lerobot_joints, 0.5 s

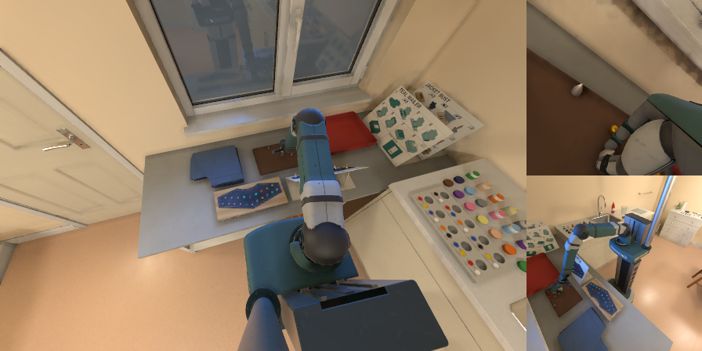R joints 10 74 82 -14 0, 679 -94 20, 1 0 -100, 98 -18 1, 1, tips 15 35 125, 15 60 126, 7 43 71. Torso joints 778. Base. Camera 6 160 933, 50 -9 -86, -19 -98 0
{"j1.pos": 10.1, "j2.pos": 74.3, "j3.pos": 82.4, "j4.pos": -13.9, "j5.pos": 0.3, "grip.pos": 1, "thumb_x.pos": 15.0, "thumb_y.pos": 35.3, "thumb_z.pos": 124.6, "index_x.pos": 15.4, "index_y.pos": 59.6, "index_z.pos": 126.4, "middle_x.pos": 6.6, "middle_y.pos": 43.4, "middle_z.pos": 71.4, "t1.pos": 778.1, "forward.pos": 0.0, "left.pos": 0.0, "turn_left.pos": 0.0}

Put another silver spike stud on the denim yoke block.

{"j1.pos": 9.9, "j2.pos": 69.8, "j3.pos": 86.7, "j4.pos": -13.4, "j5.pos": 0.2, "grip.pos": 0, "thumb_x.pos": 15.2, "thumb_y.pos": 42.5, "thumb_z.pos": 122.8, "index_x.pos": 16.6, "index_y.pos": 51.2, "index_z.pos": 123.9, "middle_x.pos": 6.6, "middle_y.pos": 43.5, "middle_z.pos": 67.2, "t1.pos": 778.1, "forward.pos": 0.0, "left.pos": 0.0, "turn_left.pos": 0.0}
